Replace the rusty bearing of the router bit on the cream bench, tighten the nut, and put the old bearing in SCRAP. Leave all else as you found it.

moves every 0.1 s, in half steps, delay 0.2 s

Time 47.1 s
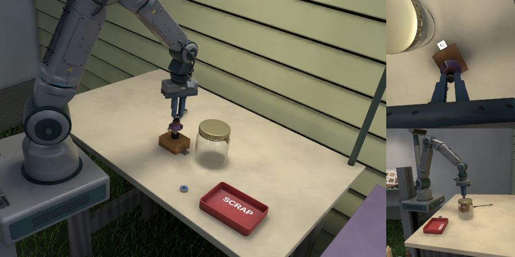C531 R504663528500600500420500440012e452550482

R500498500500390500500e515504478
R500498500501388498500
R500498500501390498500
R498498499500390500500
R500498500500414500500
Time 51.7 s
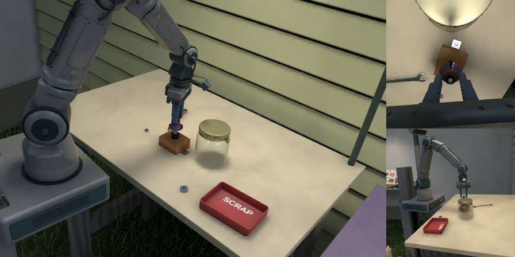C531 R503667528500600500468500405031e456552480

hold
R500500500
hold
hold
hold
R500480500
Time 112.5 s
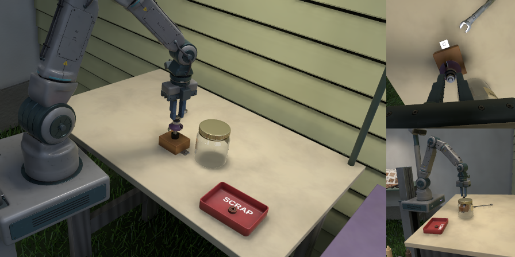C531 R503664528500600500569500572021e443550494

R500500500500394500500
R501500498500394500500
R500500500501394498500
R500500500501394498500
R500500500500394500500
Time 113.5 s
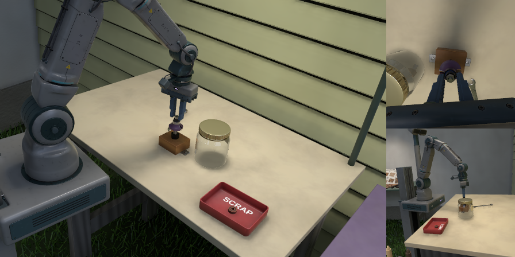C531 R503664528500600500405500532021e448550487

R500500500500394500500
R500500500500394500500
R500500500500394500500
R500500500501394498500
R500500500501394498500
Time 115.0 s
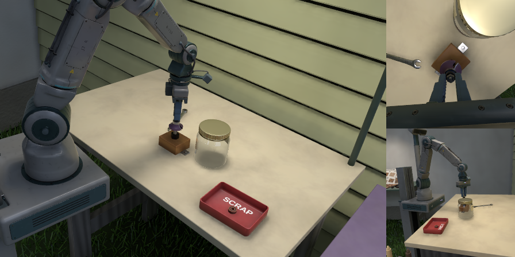C531 R503664528500600500510500400012e454551480

R500500500500524500500
R500500500500566500500
R500500500500598500500
R500500500500606500500
R500500500499608502500
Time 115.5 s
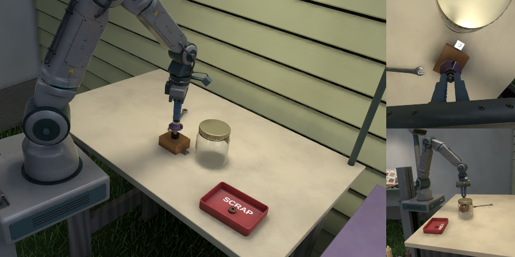C531 R503664528500600500467500406012e452550482

R500500500499608502500
R500500500500608500500
R500500500500606500500
R500500500500606500500
R500500500500608500500
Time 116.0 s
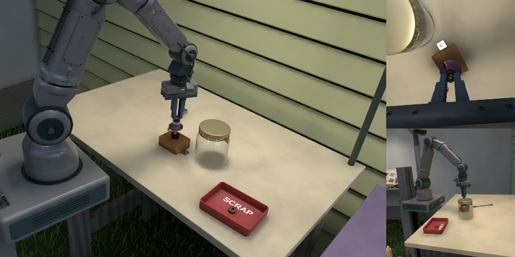C531 R503664528500600500402500479012e450550486

R500500500502608501500
R500500500502606501500
R500500500499606502500
R498500499499608502500
R498500499500584500500
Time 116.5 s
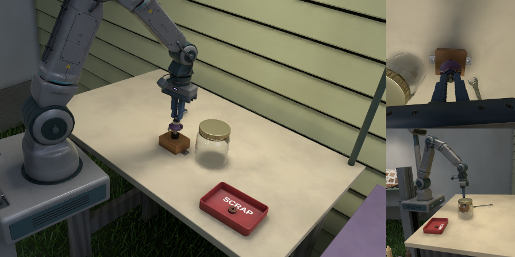C531 R503665528500600500430500571012e447550489

R498500499500540500500
hold
hold
R500500500500538500500
R500500500502570501500
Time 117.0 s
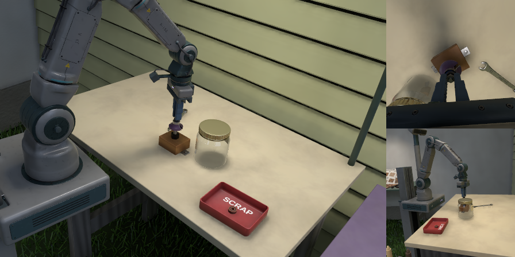C531 R503665528500600500462500592012e446550491

R500500500502552501500
R500500500500522500500
hold
hold
R500500500500502500514
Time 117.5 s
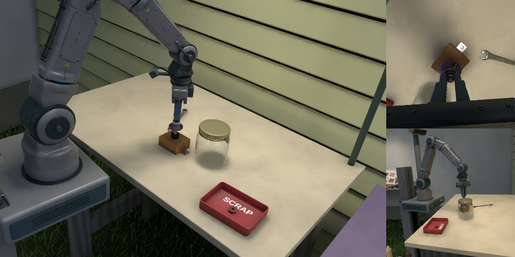C531 R503665528500600500495500600013e445550492

hold
hold
hold
R500496500500498500504
R498478504500492500500
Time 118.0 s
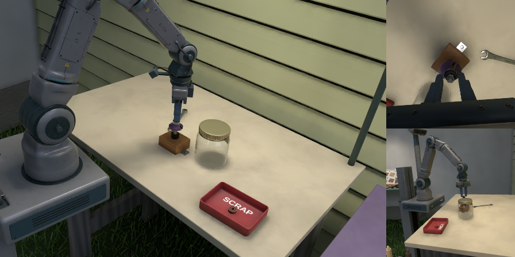C531 R503665528500600500496500600027e445550492

R499462511500486500500
R499464529500478500500
R500474547499468502500
R501488558499464502500
R500498560500464500500
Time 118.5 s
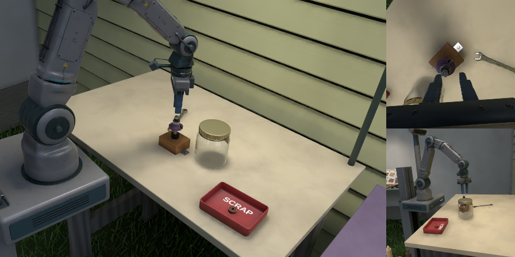C531 R503657534500600500479500598031e444550491

R500504560501466498500
R499508562500466500500
R500516560500464500500
R502522556502464501500
R500528551502466501500
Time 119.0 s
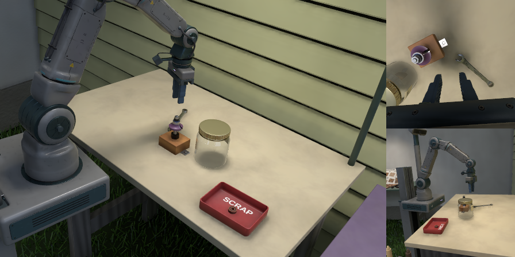C531 R503659551500600499447500585031e449554499

R500536547501466498500
R500544542501464498500
R500548536500464500500
R500552527500464500500
R499556520500466500500
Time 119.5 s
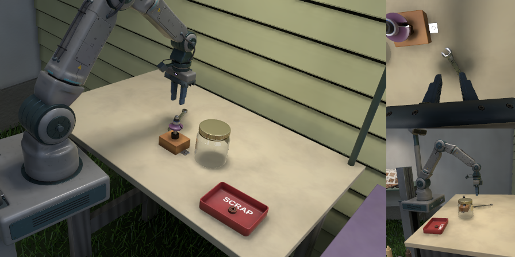C531 R503669563500600500422500563031e456561508

R500560513501466498500
R501560507503466499500
R501552503502472501500
R500542500500480500500
R500526500500488500500
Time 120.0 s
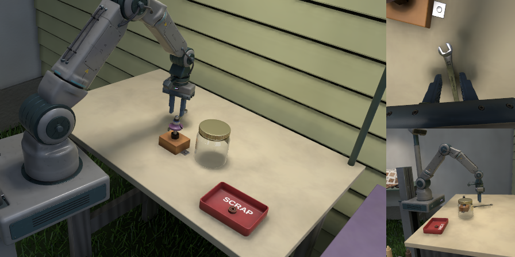C531 R504685566500600500407500536031e463568513

hold
hold
hold
R500512500500502500496
R500524500
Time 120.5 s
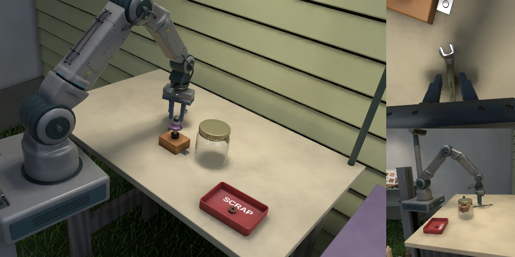C531 R504688567500600500405500531031e465570514

R501526498
R500520500
hold
R500504500
R501500498500500500472
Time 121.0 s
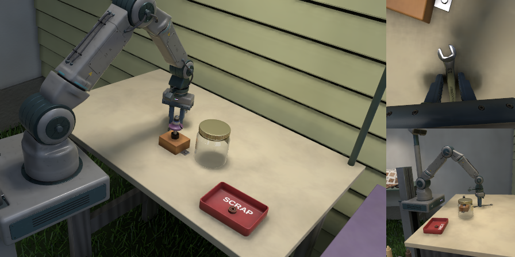C531 R503694567499600500405499531027e467572516

hold
hold
hold
R500496500500498500500
R500476500500492500500
R500450500500482500500
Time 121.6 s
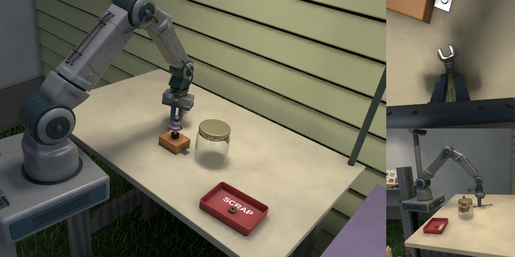C531 R504693566499600500405499531014e467572516

R498432499500472500500
R498424499500466500500
R498422495500464500500
R495424487500464500500
R489430472500464500500
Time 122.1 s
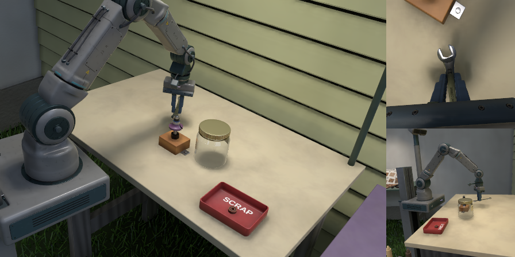C531 R503676566500600500400500505014e463564508

R482440458500462500500
R478456445500462500500
R474470434500464500500
R471486431500464500500
R471496432500466500500
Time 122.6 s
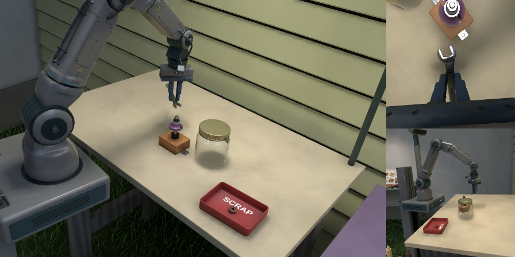C531 R498662554500600500405500470014e454554494

R481506448500476500500
R488512470500484500500
R495512487
hold
hold
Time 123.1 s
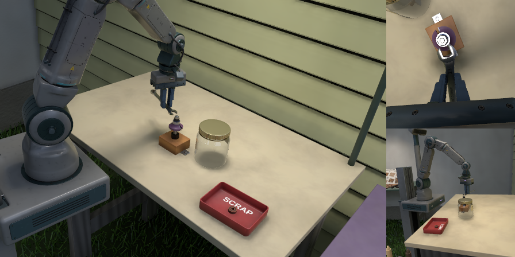C531 R493663542500600500413500451014e449550487

hold
R502504501
R504506497
R507506495
R512502490
R512500488
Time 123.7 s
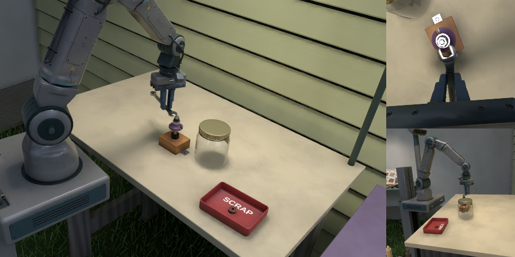C531 R494664542500600500413500451014e450551488

R512500488
R512500494500510500500
R510500503500520500500
R510500507500526500500
R513500506500528500500
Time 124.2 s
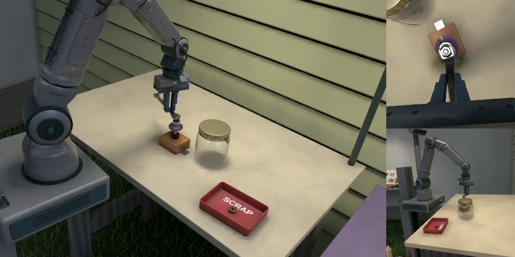C531 R497664539500600500410500456014e451551487

R513500506500528500500
R513500506500528500500
R515500505501530498500
R515500505501530498500
R513500504501522498500
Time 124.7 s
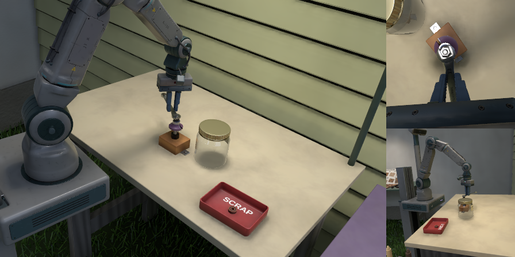C531 R499664540499600499403499476014e453552489

hold
hold
R510500503503514499500
R512500503503520499500
R513500504
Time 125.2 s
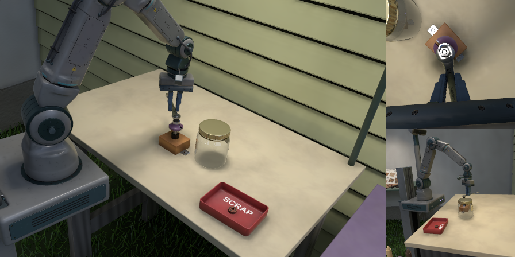C531 R500664541499600499401499485015e453552490

hold
R512500503502508496500
hold
hold
R513500504502514496500
R516500503502518496500
